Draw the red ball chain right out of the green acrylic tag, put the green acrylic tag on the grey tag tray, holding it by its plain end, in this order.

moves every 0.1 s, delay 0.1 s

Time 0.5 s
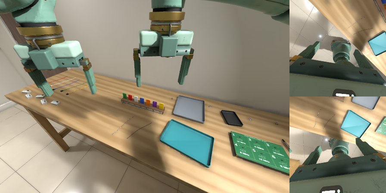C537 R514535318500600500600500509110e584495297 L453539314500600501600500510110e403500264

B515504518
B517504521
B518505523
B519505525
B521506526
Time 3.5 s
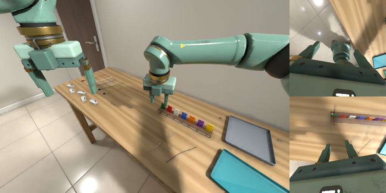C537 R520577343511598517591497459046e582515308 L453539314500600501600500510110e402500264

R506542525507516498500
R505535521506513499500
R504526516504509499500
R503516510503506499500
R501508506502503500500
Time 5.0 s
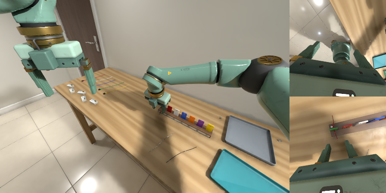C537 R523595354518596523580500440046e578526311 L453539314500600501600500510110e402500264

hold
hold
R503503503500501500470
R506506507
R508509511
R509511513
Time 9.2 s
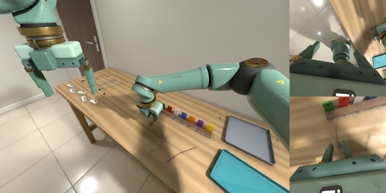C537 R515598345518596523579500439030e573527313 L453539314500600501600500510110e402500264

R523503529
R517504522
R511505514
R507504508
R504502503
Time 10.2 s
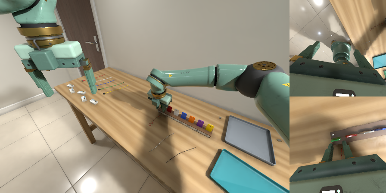C537 R526600360518596523579500439030e578529312 L453539314500600501600500510110e402500264

R503502504
R504503504
R503502503
R502501502
R501500501
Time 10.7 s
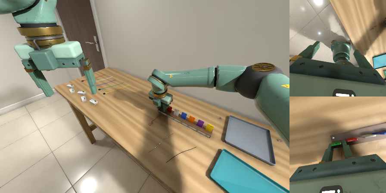C537 R528601362518596523579500439030e578530312 L453539314500600501600500510110e402500264

hold
hold
R500499499500500500493
hold
R500500499500500500497
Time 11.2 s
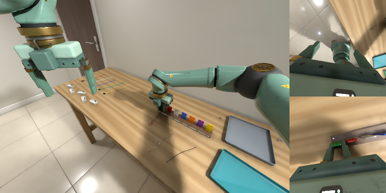C537 R528601362518596523579500439024e578530312 L453539314500600501600500510110e402500264

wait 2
R500494499
R500487499
R501480499500502502500
R502475499500504504500
R504470497498507507500
R509468494497511510500
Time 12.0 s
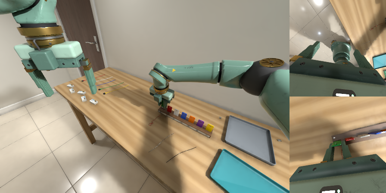C537 R529594362516596522577502436024e580526311 L453539314500600501600500510110e402500264

R520476489497513512500
R531487485498514512500
R539495482497514512500
R541498481497513512500
R542500481497513512500
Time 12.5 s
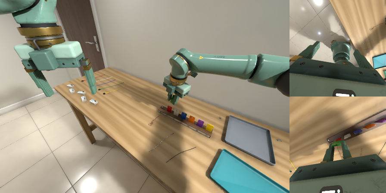C537 R541584356500599516559513420024e600525304 L453539314500600501600499510110e402500264

R542500481497513512500
R542499481497513512500
R542499481496513512500
R542499481496513512500
R542499482497513512500
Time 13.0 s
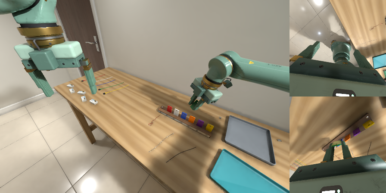C537 R564583346481597514533520408024e624532285 L453539314500600501600499510110e402500264

R541499482497513512500
R541499482497514512500
R541500483497514512500
R540502483497513512500
R537508484497512512500
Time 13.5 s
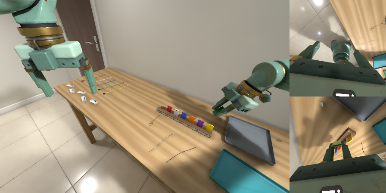C537 R586583337462591516504519402024e638537261 L453539314500600501600499510110e402500264

R535514485497513512500
R534518485497513512500
R533517486497513512500
R533518487497513512500e503506475
R531518488497513512500e501506479
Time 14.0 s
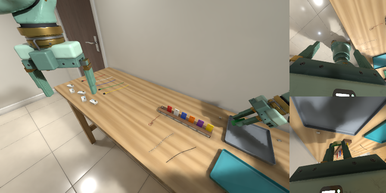C537 R608591328446581523474511404024e642540241 L453539314500600501600500510110e402500264

R524519491497513511500e501506485
R516520494498512510500
R507517497499509508500
R502514499499505504500
R500509500
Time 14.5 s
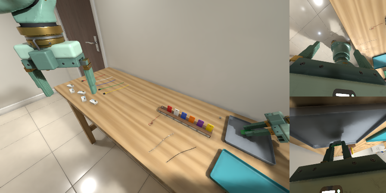C537 R617601324438571533454500411024e642543237 L453539314500600501600500510110e402500264

R499505499
R499503499500500500500
hold
hold
hold
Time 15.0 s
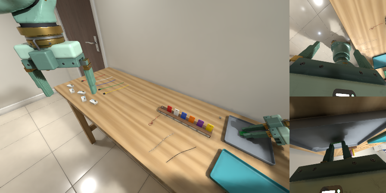C537 R617603324438571533453500412024e642543237 L453539314500600501600500510110e402500264

R499502500
R499504500500500500508
hold
hold
hold
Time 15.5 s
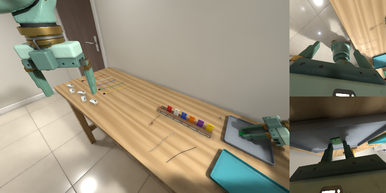C537 R617604324438571533453500412032e642543237 L453539314500600501600500510110e402500264

R500498499499500500508
R500489499499500498500
R500477500498500496500
R500464500497500494500
R500457500496499493500
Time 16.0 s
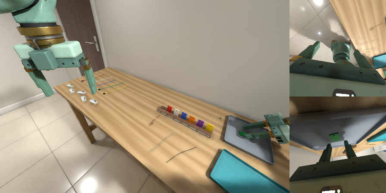C537 R617597324440574532453500412040e642541235 L453539314500600501600500510110e402500264

R500463500496499493500e500497501
R499474500497500495500
R499486500
hold
R500498500
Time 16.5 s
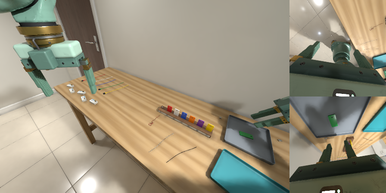C537 R617583324447580528453500412040e642540236 L453539314500600501600500510110e402500264

R500499500
hold
hold
hold
hold
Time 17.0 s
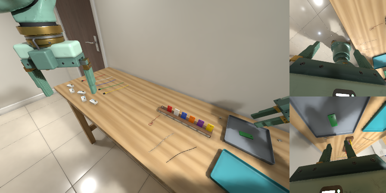C537 R617583324447580528453500412040e642540236 L453539314500600501600500510110e402500264

hold
hold
hold
hold
hold
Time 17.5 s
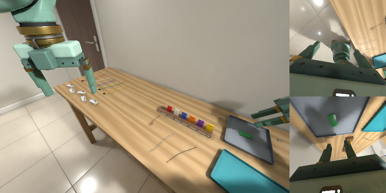C537 R617583324447580528453500412040e642540236 L453539314500600501600500510110e402500264

done
